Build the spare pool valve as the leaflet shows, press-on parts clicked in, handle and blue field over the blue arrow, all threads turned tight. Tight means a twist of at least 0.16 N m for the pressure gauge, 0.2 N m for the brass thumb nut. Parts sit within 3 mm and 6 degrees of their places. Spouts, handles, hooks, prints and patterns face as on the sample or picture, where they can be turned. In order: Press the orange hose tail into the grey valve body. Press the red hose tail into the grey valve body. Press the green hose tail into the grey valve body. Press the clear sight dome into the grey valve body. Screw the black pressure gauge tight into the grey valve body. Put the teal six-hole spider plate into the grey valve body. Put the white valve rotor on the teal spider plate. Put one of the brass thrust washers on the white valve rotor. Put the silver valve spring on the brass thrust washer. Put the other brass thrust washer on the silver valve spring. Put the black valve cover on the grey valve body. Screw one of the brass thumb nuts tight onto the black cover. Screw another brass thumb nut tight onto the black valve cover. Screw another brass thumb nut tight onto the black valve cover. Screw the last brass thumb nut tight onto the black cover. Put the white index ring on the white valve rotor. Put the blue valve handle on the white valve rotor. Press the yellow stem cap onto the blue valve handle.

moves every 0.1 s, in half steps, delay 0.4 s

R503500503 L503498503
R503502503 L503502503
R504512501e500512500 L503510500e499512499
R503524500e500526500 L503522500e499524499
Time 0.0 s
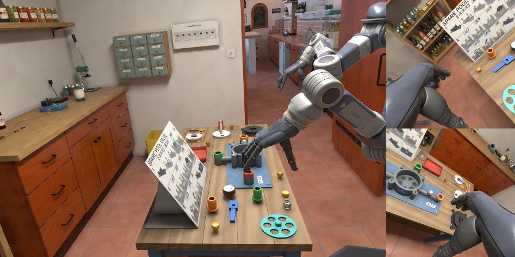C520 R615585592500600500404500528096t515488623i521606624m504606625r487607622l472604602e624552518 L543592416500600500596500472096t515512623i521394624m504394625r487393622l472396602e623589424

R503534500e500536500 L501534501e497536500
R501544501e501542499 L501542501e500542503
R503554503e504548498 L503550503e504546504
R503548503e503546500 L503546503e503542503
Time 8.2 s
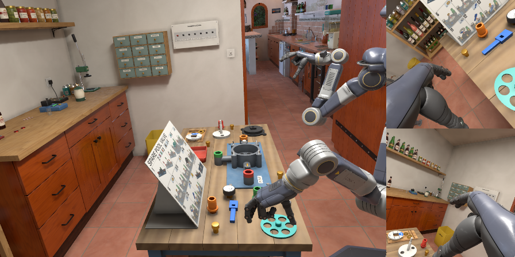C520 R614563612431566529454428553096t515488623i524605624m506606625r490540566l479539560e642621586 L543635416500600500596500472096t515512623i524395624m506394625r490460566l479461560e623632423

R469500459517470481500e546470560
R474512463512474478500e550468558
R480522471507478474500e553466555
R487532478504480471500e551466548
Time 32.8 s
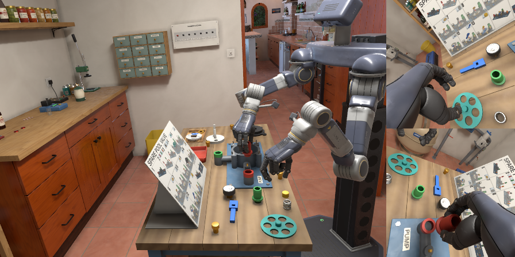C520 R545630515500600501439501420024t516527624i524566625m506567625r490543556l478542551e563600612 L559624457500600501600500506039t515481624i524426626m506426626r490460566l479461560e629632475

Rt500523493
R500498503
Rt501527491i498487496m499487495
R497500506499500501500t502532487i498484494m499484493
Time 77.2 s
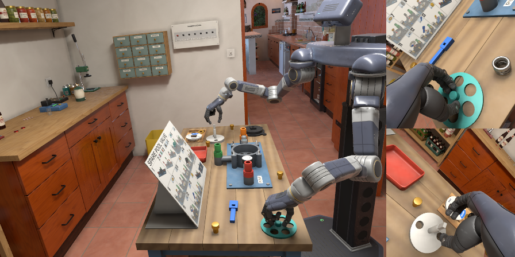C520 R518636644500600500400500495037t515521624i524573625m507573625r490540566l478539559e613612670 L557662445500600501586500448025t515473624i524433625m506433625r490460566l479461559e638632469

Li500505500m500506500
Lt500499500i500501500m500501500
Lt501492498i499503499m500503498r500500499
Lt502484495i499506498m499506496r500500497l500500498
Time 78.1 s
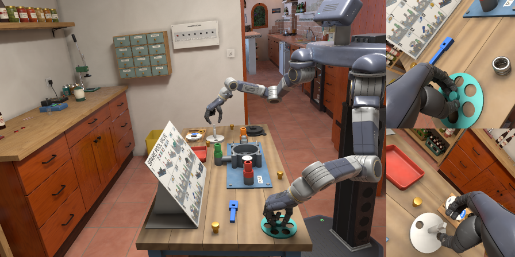C520 R518636644500600500400500495037t515521624i524573625m507573625r490540566l478539559e613612670 L557662445500600501586500448012t515468624i524440625m506441625r490460565l479461558e638632469

hold
L501494499r500499497l500500498
L501474499
L503448500
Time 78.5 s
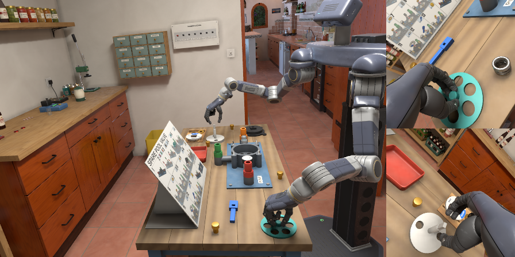C520 R518636644500600500400500495037t515521624i524573625m507573625r490540566l478539559e613612670 L557662445500600501586500448011t515467624i524440625m506441625r490460561l479461555e638632469

L501418501i498509497r500499498l500499499e490478472
L502396504
L502388518
L501396541m499510496r499499499l500499499
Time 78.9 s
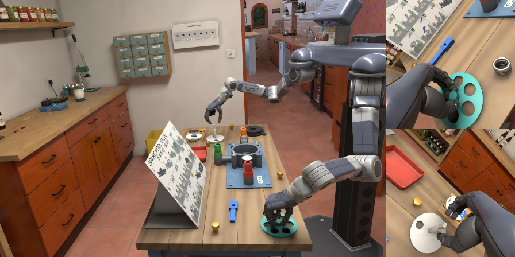C520 R518636644500600500400500495037t515521624i524573625m507573625r490540566l478539559e613612670 L557658445500600501586501448011t515467624i524440625m507441625r490460558l479460553e637631468

L497426575
L496460604
L495484619i499510497r500499499
L494496621
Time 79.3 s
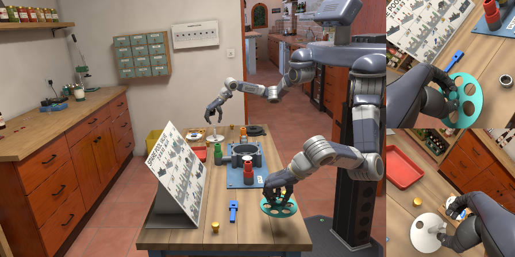C520 R518636644500600500400500495037t515521624i524573625m507573625r490540566l478539559e613612670 L557636448500600500586501448011t515467624i523440625m507441625r490459557l479459552e633625462

L495500619
L497500621e490514532
L497500621
L497500621
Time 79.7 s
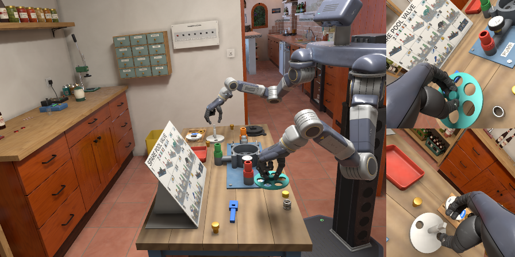C520 R518636644500600500400500495037t515521624i524573625m507573625r490540566l478539559e613612671 L555628471500600500586500448011t515467624i524440625m506441625r490458556l478458551e630629469

L494500621
L495498619
L495498619
L495500619
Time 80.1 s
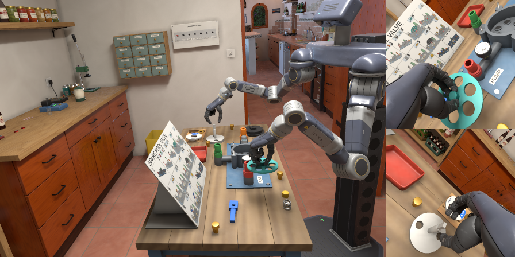C520 R518636644500600500400500495037t515521624i524573625m507573625r490540566l478539559e613612670 L554628497500600500586500448011t515467624i524440625m506441625r490457556l478458551e627632476

L497500621
L497498621
L495500619e453478538
L497506615
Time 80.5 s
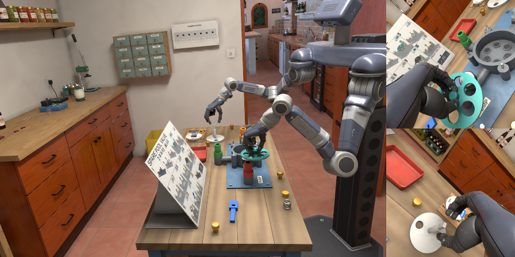C520 R518636644500600500400500495037t515521624i524573625m507573625r490540566l478539559e613612670 L552628524500600500586500448011t515467624i524440625m506441626r490457556l478458551e620632484

L498530595
L500554572
L501558538
L502550510
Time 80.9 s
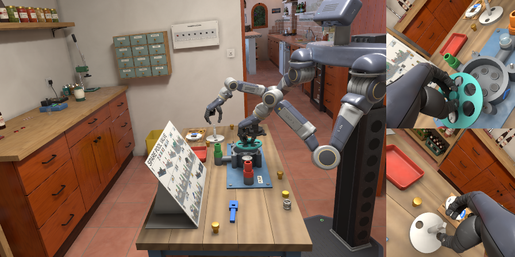C520 R518636644500600500400500495037t515521624i524573625m507573625r490540566l478539559e613612670 L551629551500600500586500448011t515467624i524440625m506441626r490457556l478458551e610627493

L503530497
hold
L501498496
hold
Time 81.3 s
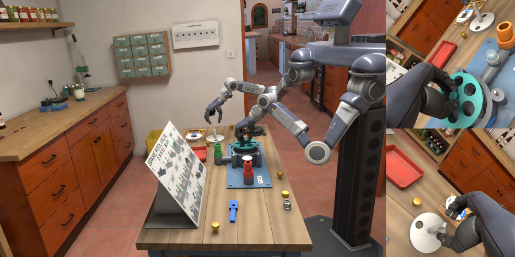C520 R518636644500600500400500495037t515521624i524573625m507573625r490540566l478539559e613612670 L550639565500600500586500448011t515467624i524440625m506441626r490457556l478458551e612630497

hold
hold
L503498497
L504498496
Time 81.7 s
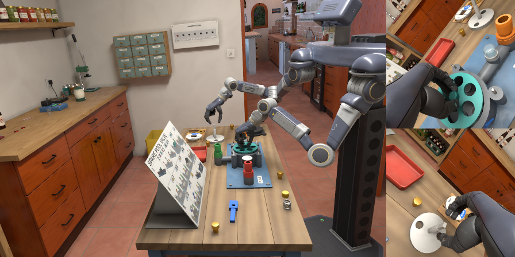C520 R518636644500600500400500495037t515521624i524573625m507573625r490540566l478539559e613612670 L550642564500600501586501448011t515467624i524440625m506441626r490457556l478458551e613631497

hold
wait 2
L501500499499504501500
L500504497500508503500
L503512497
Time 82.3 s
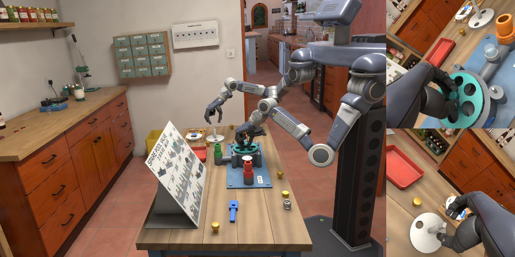C520 R518636644500600500400500495037t515521624i524573625m507573625r490540566l478539559e613612670 L550642564500600501586501448011t515467624i524440625m506441626r490457556l478458551e614631497

L504520498
L501526499i497510496
L501528499
L503530497
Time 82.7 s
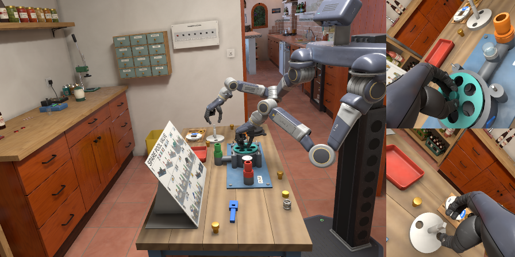C520 R518636644500600500400500495037t515521624i524573625m507573625r490540566l478539559e613612670 L550643564499600501584501445011t515467624i524440625m506441626r490457556l478458551e615632496

L501528499t500487496i499508498m500507497
L501526499
L503520500r500499500
L504510498
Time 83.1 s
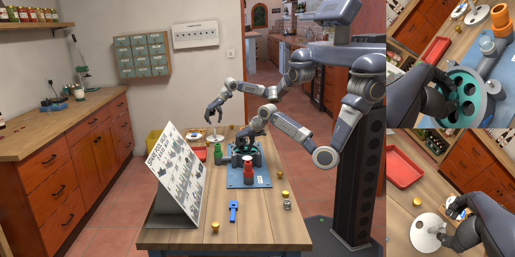C520 R518636644500600500400500495037t515521624i524573625m507573625r490540566l478539559e613612670 L550650564499600501584501445011t515467624i523440625m506441625r490457556l478458551e618634497

hold
hold
R501512499t500504500i500497500m500496500
R501528499i500496500m500495500
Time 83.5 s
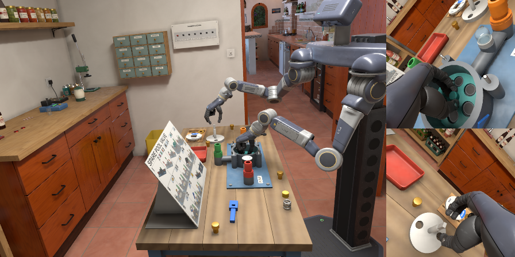C520 R518636644500600500400500495037t515521624i524573625m507573625r490540566l478539559e613612670 L550654564499600501584502445012t515468624i524441626m506441626r490457556l478458551e621636497

R501536499t500504500i500496500m500495500
R501538499t500499500i500501500m500499500
R503536497t500504499i500498500m500498499l501501500
R501530499t500502500m500499500
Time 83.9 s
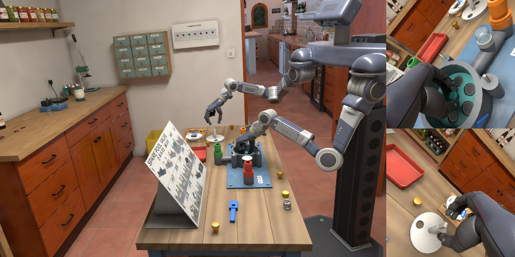C520 R518639644500600500400500495032t515524624i524570625m507570625r490540566l478539559e614613669 L550654564499600501584502445012t515468624i524440626m506441626r490457556l478458551e621636497

R501516499t500504500i500498500m500497500
Rt501509498i499496499m499495498r500501498l500500498
Rt500501500i500499500m500499500r500500501l500500501
Rt500498501m500502501r500500501
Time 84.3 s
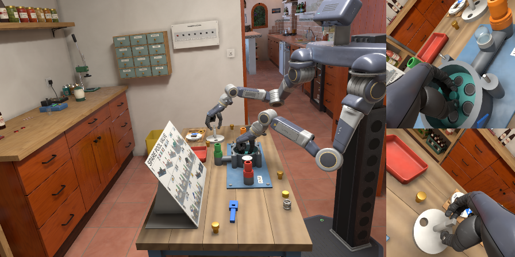C520 R518647644500600500400500495026t515526624i524568625m507567625r490540566l479539559e616617667 L550654564499600501584502445012t515468624i524440626m506441626r490457556l478458551e621636497

Rt499498502i500499501m500498502 Lt500490497i499506498m500505498
Rt500502501i500497501m500496501 Lt500497499i500502499m500502499
Rt500505500i500496500m500494500 L501498499t500501500i500499500m500499500
Rt500506500i500494500m500494500 Lt500502500i500498500m500498500
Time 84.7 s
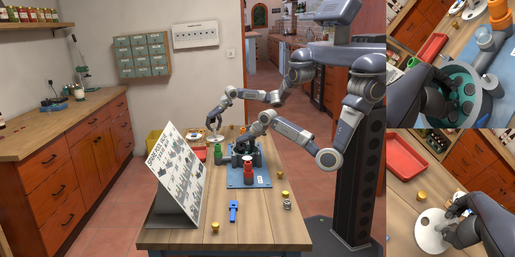C520 R518648644500600500400500495021t515530624i524566625m506565625r490540566l479539559e616618667 L550654564499600501584502445012t515468624i524440626m506441626r490457556l478458551e621636497

Rt500505500i500494500m500494500 Lt500503500i500497500m500497500
Rt500505500i500494500m500499499 Lt500504500i500496500m500496500
Rt500500499i500494500 Lt500510500i500488500m500488500r500502503l500500503
Rt500503499i500498499m500496498 Lt500508500i500490500r500501503l500501503
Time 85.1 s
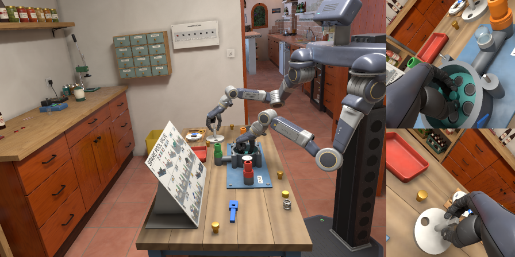C520 R518648644500600500400500495014t515533625i524562626m506560626r490540566l479539560e616618667 L550654564499600501584501445015t515470624i524439626m506439626r490457556l478458551e621636497

Rt500510497i499496498m500492498r500500499l500500499 Lr500502506l501502506
Rt501517495i498494497m499490497r500500497l500500497
Rt501517495l501500497 Ll500500503
Rr500500497 Lr500500502l500500502
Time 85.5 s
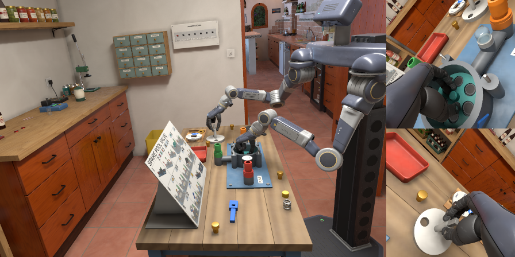C520 R518648644500600500400500495010t515533625i524557626m506559625r490540566l479539560e616618667 L550654564499600501584501445033t515478624i524429626m506429626r490458558l478459553e621636497

Ri499493498r500500497l501501498 Lr500500502l500500502
Rt501516494l500500498 Lr500500502
Rt501517494r500500497l500500498 L503494500r500500502
Rm500491496r500500497l500500498 L503476500
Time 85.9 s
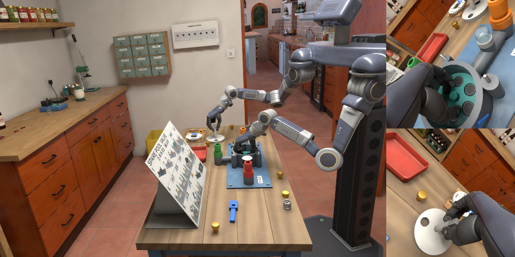C520 R518648644500600500400500495008t515535625i523557625m506557626r490540563l479539557e616618667 L550654564499600501584501445037t515479624i524427626m506427626r490459563l478460558e621636497

Ri498492497l500501498 L503452497r500501501
Rt501517494r500501497l500501498 L504424490e458474492
Rt501518494l500501498 L507406477500498500500e454468488
Rl500501498 L515424438500494500500
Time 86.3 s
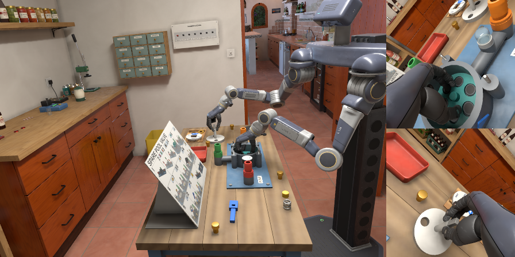C520 R518648644500600500400500495007t515535624i524557626m506557626r491540560l479540555e616618667 L550652564499600501584502445037t515480624i524427626m506427626r490459565l478460559e620635497

Rt501519493r499501499 L523456402501494499500
Rm500490495 L528482385501494499500l500501500
Ri498491496r499501499 L527494379499494499500
Rr500501499 L529500378499494499500
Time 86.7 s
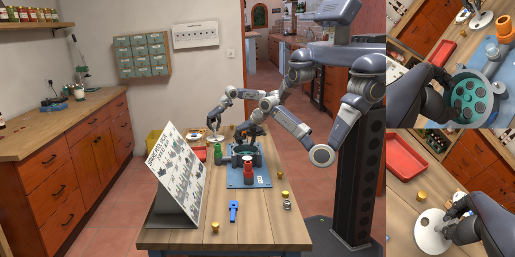C520 R518648644500600500400500495007t515535625i523557626m506557626r491541557l479541552e616618667 L551635557498600501585502447037t515479624i524427626m506427626r490460566l478460559e614631494

Rt501520492 L529500378499494499500
Rt501521492r500501499 L527500379499494499500
L529500381499494499500e547508478
L529500381500494500500
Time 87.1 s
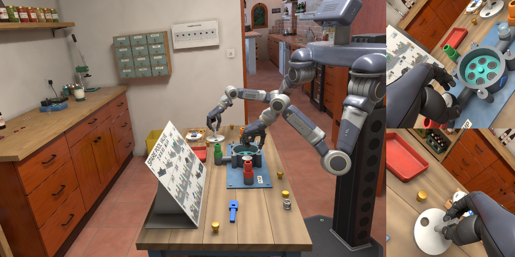C520 R518648644500600500400500495007t515535625i523557625m506557626r490542556l478542551e616618667 L557633532499600501587502451037t515479624i524427626m506427626r490460566l478461559e626636487

L527500379500492500500
L527500379499492499500
L529502381499494499500
L528516385499494499500
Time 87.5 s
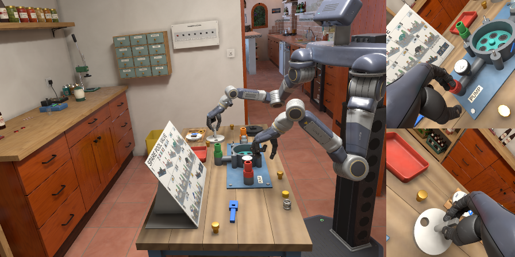C520 R518648644500600500400500495007t515535624i523557625m506557626r490543556l478542551e616618667 L563633505499600501589502455037t515479624i524427626m506427626r490460566l478461559e637638483

L524536395499494499500
L518566425499494499500
L510586458
L505580483
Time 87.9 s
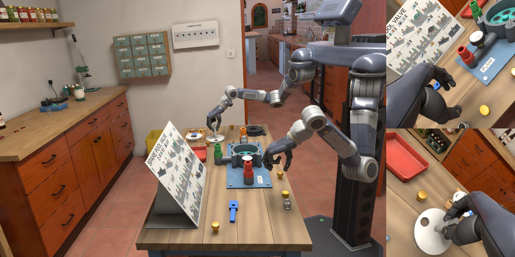C520 R518648644500600500400500495007t515535624i523557625m506557626r490543556l478542551e616618667 L569634479499600500592501460037t515479624i524427626m506427626r490460566l478461559e643639480

L503558497499498501500
L503528500
L503508500
hold
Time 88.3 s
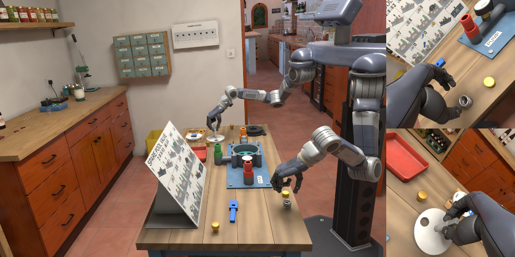C520 R518648644500600500400500495007t515535624i523557625m506557626r490543556l478542551e616618667 L571650468500600500593500462037t515479624i524427626m506427626r490460566l478461559e649642486

hold
hold
hold
L501498501
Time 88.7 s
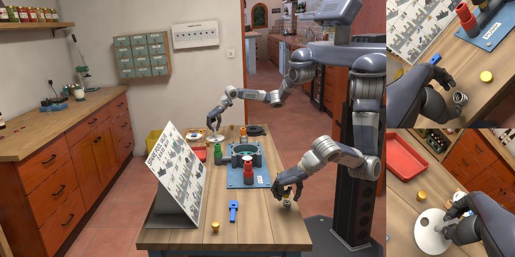C520 R518648644500600500400500495007t515535624i523557625m506557626r490543556l478542551e616618667 L571654468499600500593501463037t515479624i524427626m506427626r490460566l478461559e651643489

hold
hold
L500500500
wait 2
R503476500
R503450500
R501420499500492500500e479458527
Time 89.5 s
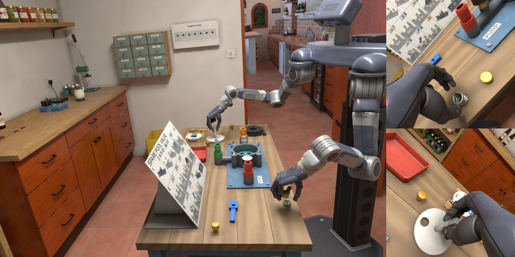C520 R518648644500600500400500495007t515535624i523557625m506557626r490543556l478542551e616618667 L571654469499600500593501463037t515479624i524427626m506427626r490460566l478461559e650643489

R504400496500482500500e474442533
R508388485500470500500e471438530
R513392471500460500500e469442523
R524418441500454500500e471460512
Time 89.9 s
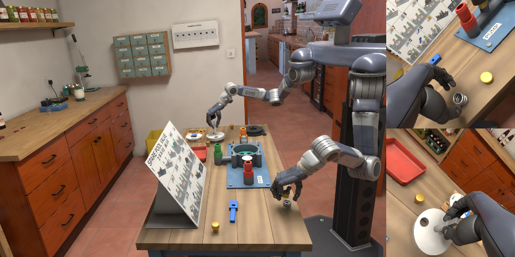C520 R518638644500600500400500493007t515535624i523557625m506557626r490543556l478542551e614613670 L571654469499600500593501463037t515479624i524427626m506427626r490460566l478461559e650643489

R536450412500454500500e475478501
R544476397500454500500e477494493
R545492393500454500500e474502487
R543498391499454499500e469508483
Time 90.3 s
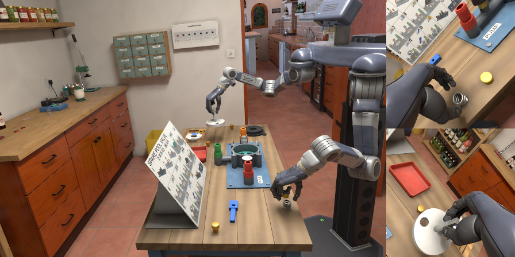C520 R521617637499600500406500465007t515535624i523557625m506557626r490543556l478542551e608601675 L571654469499600500593501463037t515479624i524427626m506427626r490460566l478461559e650643489

R545500393499454499500e462504479
R545498393500454500500e458498478
R543498391500456500500e450496474
R545498390500456500500e444496466
